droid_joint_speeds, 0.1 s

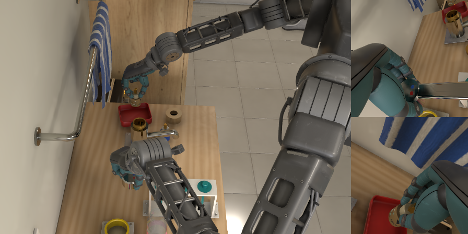R joints 44 33 -68 75 34 -43 35, 622 -166 115, 0 0 -100, 96 27 0, 15, tips 15 30 124, 24 58 125, 6 62 125, -10 43 55. L joints -1 57 -26 123 39 -53 16, 430 236 207, 0 0 -100, -88 47 0, 36, tips 15 -20 124, 24 -71 125, 6 -70 126, -10 -43 56. Torso joints 702. Base. Camera 60 919 1155, 26 -68 -68, -91 -40 5

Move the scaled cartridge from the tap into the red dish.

[0.01, 0.00, -0.01, 0.00, 0.00, 0.00, 0.00, 1.00, 0.000, 0.000, 0.000, 0.000, 0.000, 0.000, 0.000, 0.000, 0.000, 0.000, 0.000, 0.000, 0.00, 0.00, 0.00, 0.00, 0.00, 0.00, 0.00, 0.79, 0.000, 0.000, 0.000, 0.000, 0.000, 0.000, 0.000, 0.000, 0.000, 0.000, 0.000, 0.000, -0.001, 0.000, 0.000, 0.00]
